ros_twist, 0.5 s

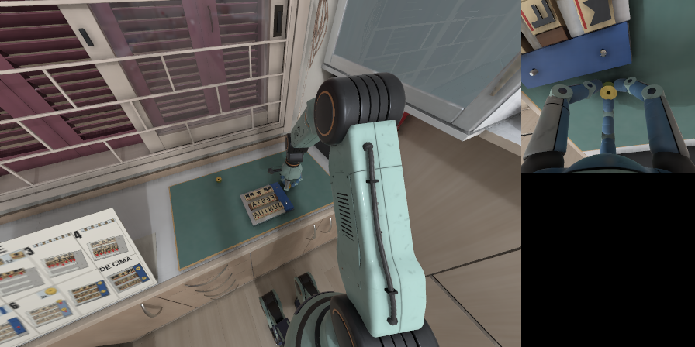R 453 -138 34, 0 0 -100, 72 -69 0, 22, tips 0 -19 146, 17 9 146, -17 10 146. Base. Camera 49 179 685, 60 -26 -75, -40 -92 0

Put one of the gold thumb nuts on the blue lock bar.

twist: {linear: {x: 0.002, y: 0.011, z: 0.053}, angular: {x: 0.00, y: 0.00, z: 0.77}}
gripper: {position: 0.006}
thumb: {thumb_x: 0.000, thumb_y: 0.001, thumb_z: 0.000}
index: {index_x: -0.001, index_y: 0.002, index_z: 0.000}
middle: {middle_x: 0.000, middle_y: 0.000, middle_z: 0.000}
cmd_vel: {linear: {x: 0.000, y: 0.000}, angular: {z: 0.000}}
